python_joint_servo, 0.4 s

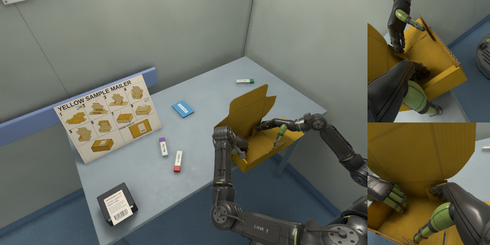R joints 15 14 -10 108 51 -66 36, 497 -59 838, -1 82 -57, 100 2 0, 96, tips 15 -12 123, 21 108 123, 4 106 126, -13 107 122, -27 101 104. L joints 53 28 -46 82 79 -85 -51, 504 111 801, 0 8 -100, -2 100 8, 82, tips 15 3 124, 21 -94 126, 4 -94 125, -13 -91 122, -28 -92 108. Torso joints 340. Base. Camera 122 569 1687, 59 -30 -75, -50 -87 -5
right.servo_j([0.270, 0.245, -0.169, 1.890, 0.881, -1.144, 0.634])
right.gripper.move(0.096)
right.move_thumb(0.015, -0.012, 0.123)
right.move_index(0.021, 0.108, 0.123)
right.move_middle(0.004, 0.106, 0.126)
right.move_ring(-0.013, 0.107, 0.122)
right.move_little(-0.027, 0.101, 0.104)
left.servo_j([0.925, 0.486, -0.808, 1.426, 1.374, -1.489, -0.883])
left.gripper.move(0.082)
left.move_thumb(0.015, 0.003, 0.124)
left.move_index(0.021, -0.094, 0.126)
left.move_middle(0.004, -0.094, 0.125)
left.move_ring(-0.013, -0.091, 0.122)
left.move_little(-0.028, -0.092, 0.108)
torso.move(0.340)
base.move(0.000, 0.000, 0.000)

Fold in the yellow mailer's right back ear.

right.servo_j([0.271, 0.255, -0.161, 1.889, 0.896, -1.147, 0.629])
right.gripper.move(0.073)
right.move_thumb(0.015, 0.004, 0.124)
right.move_index(0.021, 0.089, 0.125)
right.move_middle(0.004, 0.092, 0.125)
right.move_ring(-0.012, 0.093, 0.122)
right.move_little(-0.027, 0.093, 0.107)
left.servo_j([0.919, 0.481, -0.824, 1.417, 1.355, -1.485, -0.883])
left.gripper.move(0.083)
left.move_thumb(0.015, 0.002, 0.125)
left.move_index(0.021, -0.096, 0.125)
left.move_middle(0.004, -0.095, 0.125)
